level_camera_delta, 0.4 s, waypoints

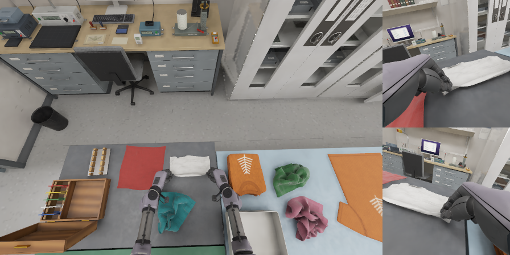R 106 944 113, -45 87 23, 0 -25 97, 0, tips 15 42 126, 21 50 126, 5 52 125, -12 43 56, -28 40 51. L -119 944 106, 44 87 25, 5 25 -97, 0, tips 13 -41 126, 20 -48 125, 5 -50 126, -12 -43 56, -28 -40 51. Base. Camera 1777, 0 91 41, 100 0 0

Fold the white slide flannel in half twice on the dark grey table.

R500470530500500500500t502516495i500494498m500494498r500499500l500499501 L500470530501500501500t504482494i500506498m500507497r500500500l500500500 B500501500
